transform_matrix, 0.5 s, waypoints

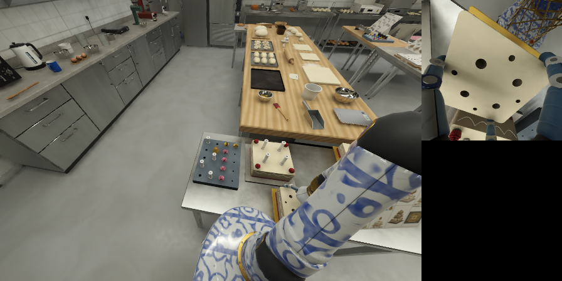R 295 -191 92, 0 0 -100, -3 100 0, 142, tips 0 -84 144, 81 44 139, -81 44 139. Base. Camera 16 165 800, 64 12 -76, 18 -98 0
matrix: -1.000 -0.026 -0.002 0.295 -0.027 1.000 0.002 -0.191 0.002 0.002 -1.000 0.092; gripper: 0.142; thumb: 0.000 -0.084 0.144; index: 0.081 0.044 0.139; middle: -0.081 0.044 0.139
base: 0.000 0.000 0.000

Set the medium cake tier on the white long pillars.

matrix: -1.000 -0.027 0.000 0.298 -0.027 1.000 0.002 -0.189 0.000 0.002 -1.000 0.130; thumb: 0.000 -0.052 0.151; index: 0.028 0.019 0.149; middle: -0.029 0.021 0.149
